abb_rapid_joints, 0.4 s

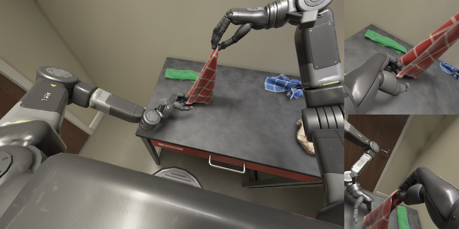R joints 69 22 -35 77 109 -82 -36, 497 -26 1165, -15 51 -85, 9 86 50, 0, tips 14 38 125, 17 50 125, 4 50 127, -13 47 122, -28 49 109. L joints 71 41 -117 118 150 55 4, 440 23 908, 32 -86 -40, -94 -35 0, 30, tips 15 -24 125, 21 -69 125, 4 -69 126, -13 -69 122, -28 -72 109. Torso joints 333. Base. Head 14 58. Camera 67 17 1409, 50 13 -86, 24 -97 0
T_ROB_R: MoveAbsJ [68.9,22.2,-35.4,76.6,108.6,-82.1,-35.9], vmax, fine, tool0;
T_ROB_R: g_MoveTo 0.0;
T_ROB_R: Set_thumb [13.7,38.2,124.9];
T_ROB_R: Set_index [16.9,50.1,125.1];
T_ROB_R: Set_middle [4.0,50.4,127.0];
T_ROB_R: Set_ring [-12.5,47.0,121.8];
T_ROB_R: Set_little [-28.0,48.8,109.2];
T_ROB_L: MoveAbsJ [70.9,41.1,-117.1,117.9,150.2,54.6,4.0], vmax, fine, tool0;
T_ROB_L: g_MoveTo 29.7;
T_ROB_L: Set_thumb [15.4,-24.3,124.8];
T_ROB_L: Set_index [21.1,-69.1,125.4];
T_ROB_L: Set_middle [4.1,-69.0,125.6];
T_ROB_L: Set_ring [-12.5,-69.4,121.7];
T_ROB_L: Set_little [-27.8,-71.8,109.0];
Set_torso [332.8];
Set_base [0.0,0.0,0.0];
Set_head [13.7,57.8];

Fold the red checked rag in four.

T_ROB_R: Set_thumb [17.8,61.3,115.9];
T_ROB_R: Set_index [19.2,37.1,119.7];
T_ROB_R: Set_middle [4.7,41.2,122.3];
T_ROB_R: Set_ring [-12.5,47.7,121.8];
T_ROB_R: Set_little [-27.9,49.5,109.2];
T_ROB_L: MoveAbsJ [71.0,41.2,-117.0,117.4,150.2,53.9,4.3], vmax, fine, tool0;
T_ROB_L: g_MoveTo 19.5;
T_ROB_L: Set_thumb [15.4,-31.0,123.8];
T_ROB_L: Set_index [21.1,-64.5,124.9];
T_ROB_L: Set_middle [4.1,-65.5,125.0];
T_ROB_L: Set_ring [-12.5,-63.5,121.7];
T_ROB_L: Set_little [-27.9,-65.5,109.0];
Set_base [0.0,0.1,0.0];
